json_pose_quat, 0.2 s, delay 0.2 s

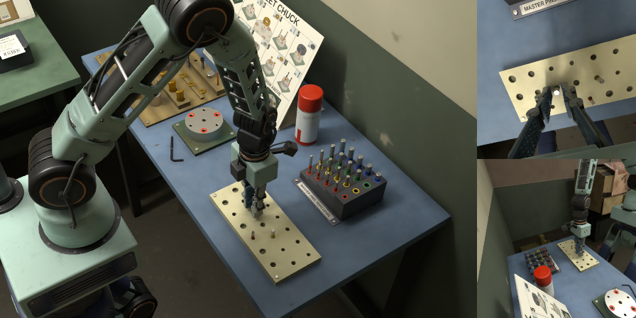R 404 -16 30, 1 1 -100, 0 -100 -1, 21. Base. Camera -52 -704 1080, 35 58 -74, 85 -52 -1
{"arm": {"position": [0.404, -0.016, 0.030], "rotation": [0.006, -1.000, -0.001, -0.004], "gripper": 0.021}, "base": [0.000, 0.000, 0.000]}

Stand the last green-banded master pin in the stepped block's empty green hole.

{"arm": {"rotation": [0.006, -1.000, -0.001, -0.005], "gripper": 0.000}}
